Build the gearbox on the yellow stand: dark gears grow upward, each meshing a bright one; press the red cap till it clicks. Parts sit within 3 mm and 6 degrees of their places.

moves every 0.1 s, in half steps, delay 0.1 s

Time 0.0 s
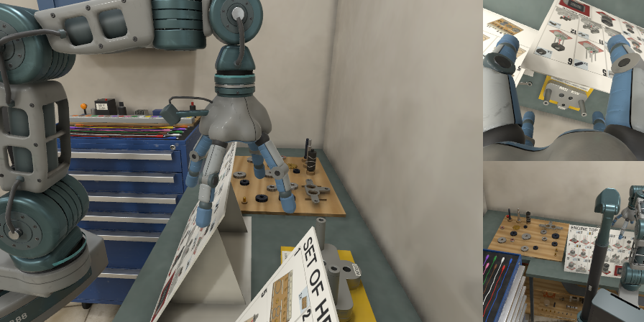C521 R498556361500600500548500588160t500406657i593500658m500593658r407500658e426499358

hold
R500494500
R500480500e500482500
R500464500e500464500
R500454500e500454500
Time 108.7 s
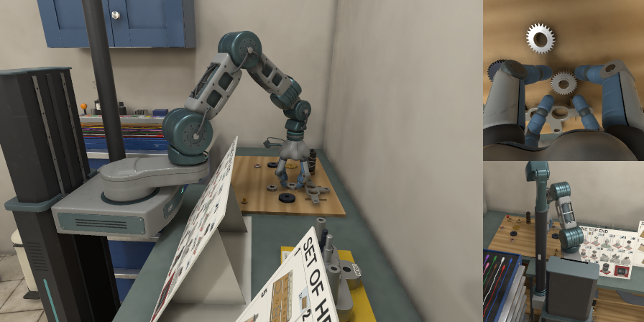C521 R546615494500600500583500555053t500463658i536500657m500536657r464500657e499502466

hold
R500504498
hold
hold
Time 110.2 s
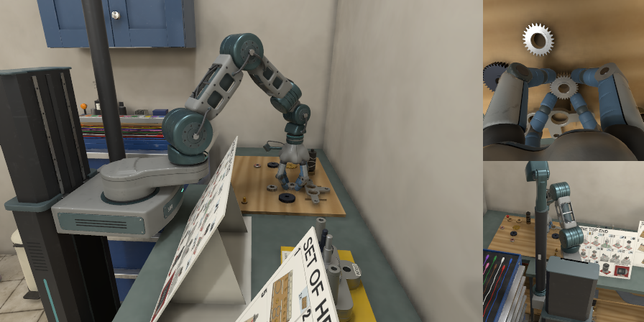C521 R546616494500600500583500555038t500472657i529500657m500529657r472500657e500503467

R498476492t500514494i480500490m500479490r521500490
R499464474i480500491
R501460451t500512495
R501464422500498500500i481500491
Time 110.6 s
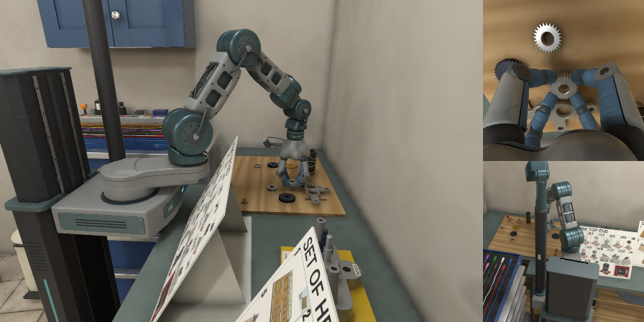C521 R546610489500600500583500555036t500473656i528500657m500528657r473500657e497499462

R499468402
R499470392500498500500
R499470390500498500500
R498470388500498500500
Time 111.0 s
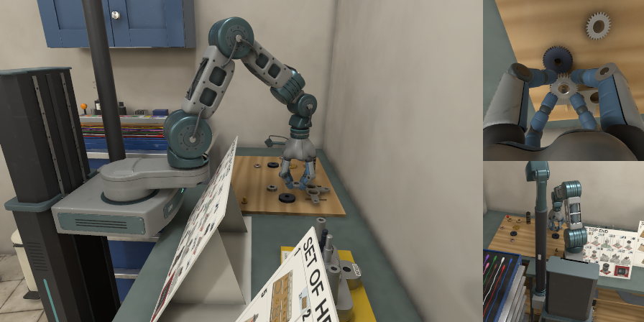C521 R545603467501600500582499557036t500473656i528500657m500528657r473500657e492494447

R496470389
R497470391498498502500
R499470390498496500500
R499470390
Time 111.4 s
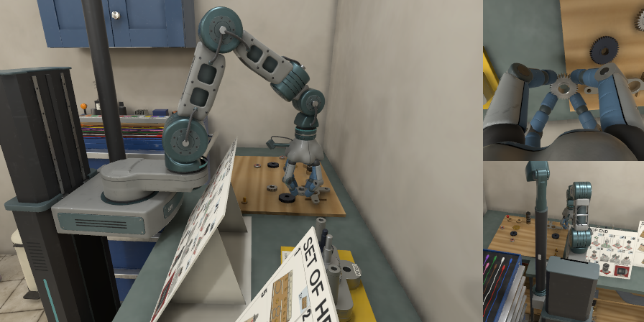C521 R545597443500600500581499558036t500473656i528500657m500528657r473500657e486491434

R498470388500498500500
R499470390
R501470390498496500500
R499470390
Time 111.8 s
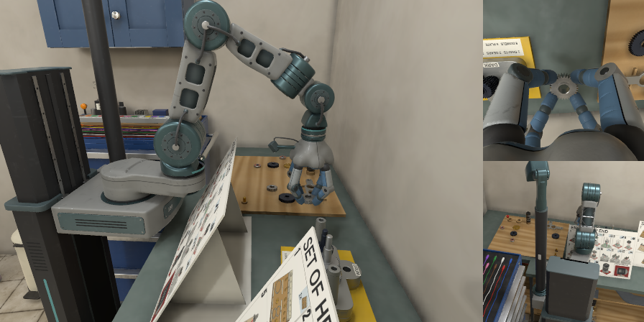C521 R544591419501600500580499560036t500473656i528500657m500528657r473500657e481489422

R499470390500498500500
R499470390500498500500
R499472390
R499472392500498500500
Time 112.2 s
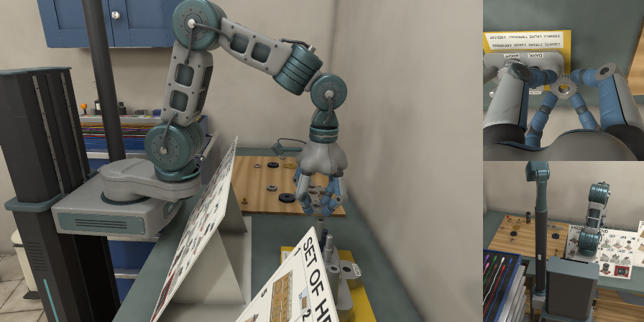C521 R544584395501600500579499561036t500473656i528500657m500528657r473500657e480490412

R500472396
R498478409498498500500
R498486427
R501496451
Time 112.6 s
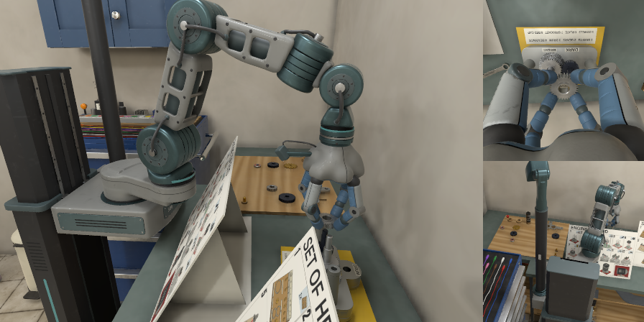C521 R543580376500600500578500563036t500473656i528500657m500528657r473500657e480491403

R500502469
R500504488500500500500
hold
hold
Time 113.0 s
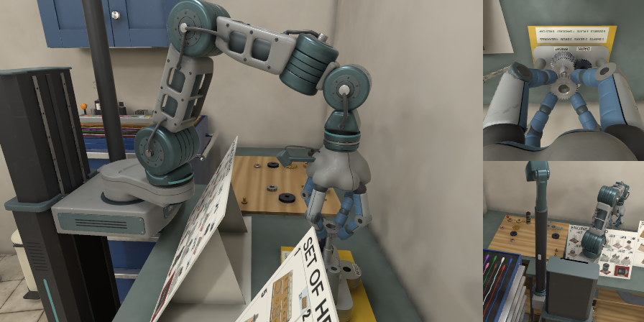C521 R543580372500600500578500562036t500473656i528500657m500528657r473500657e481492401

hold
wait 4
R500504502
R500512502
R500516500
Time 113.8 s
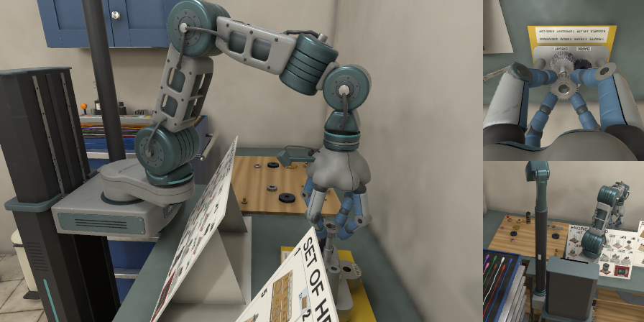C521 R543581372500600500578500562036t500473656i528500657m500528657r473500657e482492401

R500518500
R500524500
R500534500
R500542500
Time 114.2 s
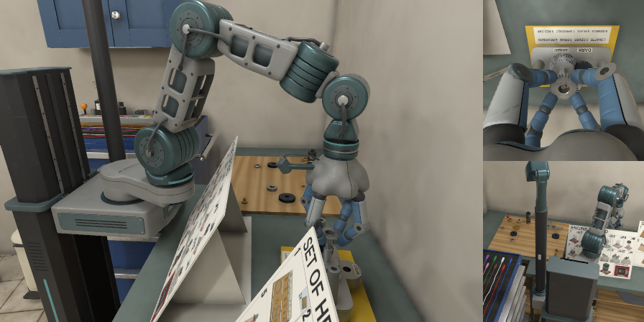C521 R543586372500600500578500562036t500473656i528500657m500528657r473500657e483493400

R500544500
R498538500
R500530500
R500520500
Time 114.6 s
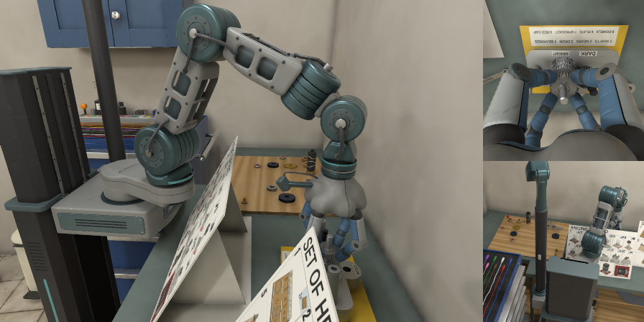C521 R543595372500600500578500562036t500473656i528500657m500528657r473500657e486495399

R500510500
hold
hold
hold
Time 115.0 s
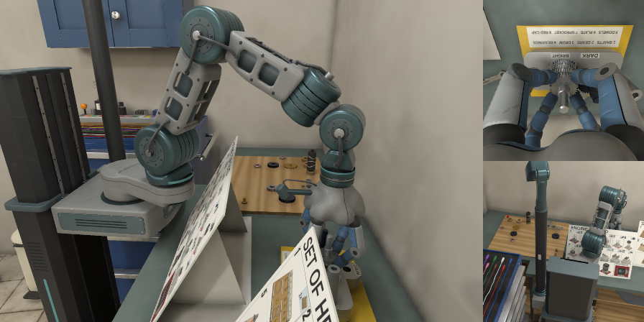C521 R543597372500600500578500562036t500473657i528500657m500528657r473500657e487495398

Rt500506498i490500496m500490496r510500496
R500496500t500499500i499500500m500499500r499500500
R500488500t500498500i502500500m500502500r498500500
R500476502t500496500i504500500m500504500r496500500
R499454506t500491500i509500500m500509500r491500500
R498438513t500491500r491500500
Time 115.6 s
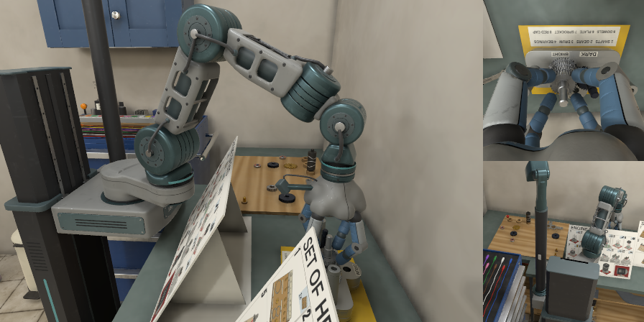C521 R543592372500600500578500562045t500468657i532500657m500532657r468500657e485494400

R497434525
R498442541
R497466566t500499501
R496492584
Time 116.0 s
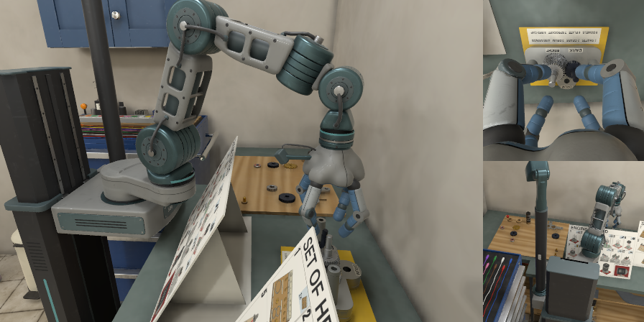C521 R543580381501600500578500562058t500462657i538500657m500538658r462500657e479490406

R495510597
R494518603
R493520607
R493518607
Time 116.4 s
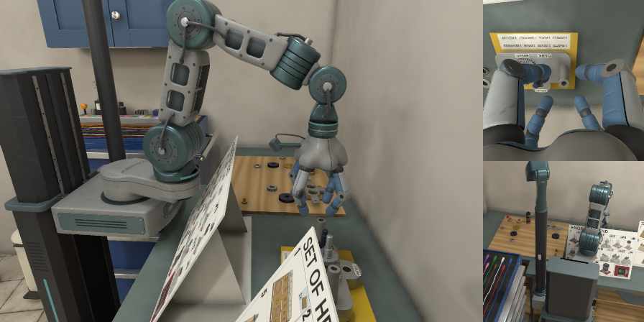C521 R542583403500600500578500562058t500461658i538500657m500538658r461500657e477489416

R493518607
R493518607
R493518607
R493518607
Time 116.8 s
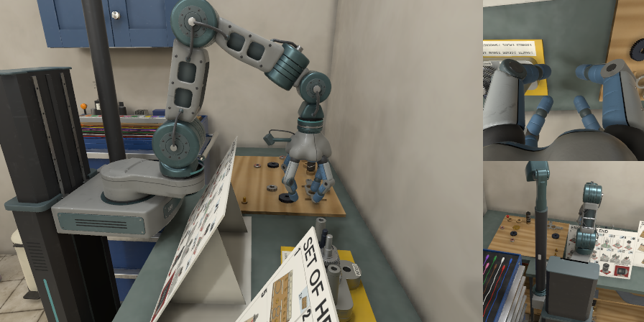C521 R540587426500600500578500562058t500461658i538500657m500538658r461500657e476488425

R493518607
R493518607
R494518605
R494520605
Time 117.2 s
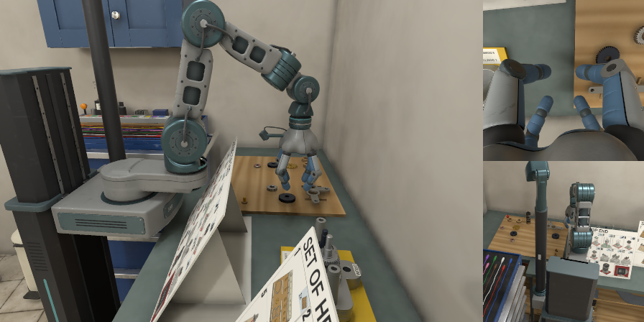C521 R539591449500600500578500562058t500461658i538500657m500538658r461500657e479488436

R493520607
R493518607
R493518607
R495518607
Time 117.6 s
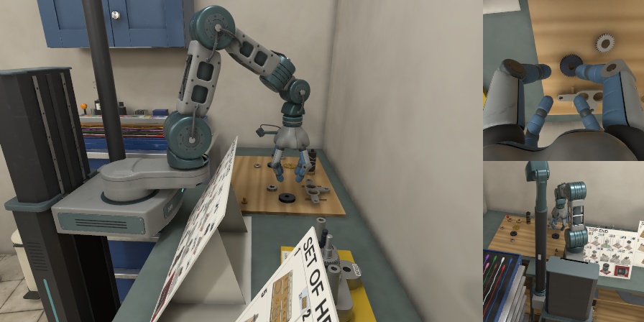C521 R538595472500600500578500562058t500461658i538500657m500538658r461500657e483490448

R495518607
R493518607
R493518607
R494518605
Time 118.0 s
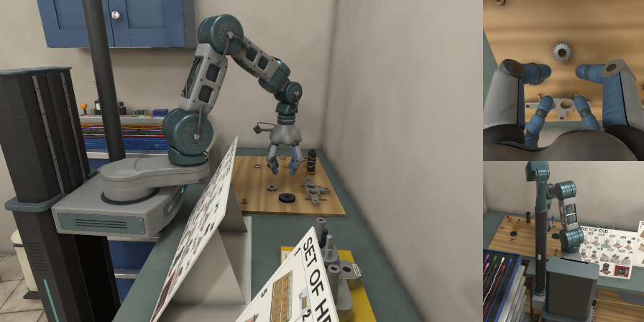C521 R537599495500600500578500562058t500461658i538500657m500538658r461500657e487494462

R494518605
R493518607
R493518607
R492518605
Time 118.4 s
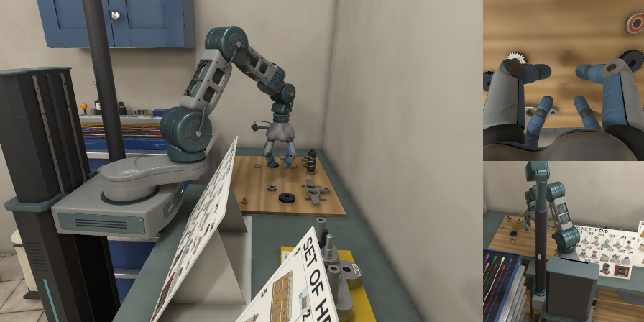C521 R535603519500600499578500562058t500461658i538500657m500538658r461500657e490500478

R494518605
R494518603
R494518591
R496518572
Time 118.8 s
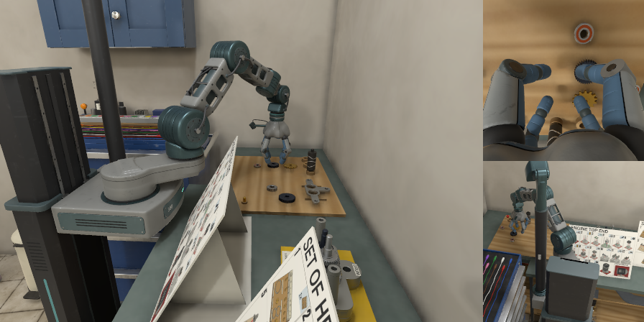C521 R534607540500600499578501562058t500461658i538500657m500538658r461500657e491509493

R499518545
R499516525
R500508510
hold
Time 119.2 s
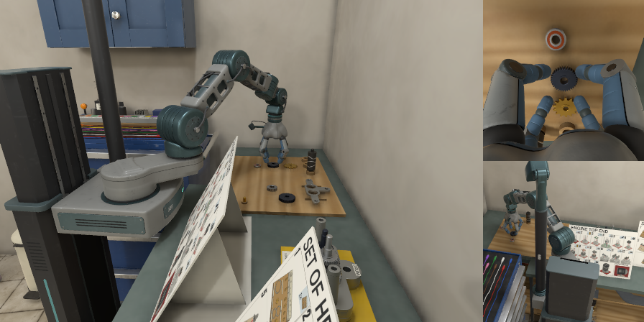C521 R534610547500600500578500562058t500461658i538500657m500538658r461500657e492513498

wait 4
R500500498
hold
hold
hold
R498514498
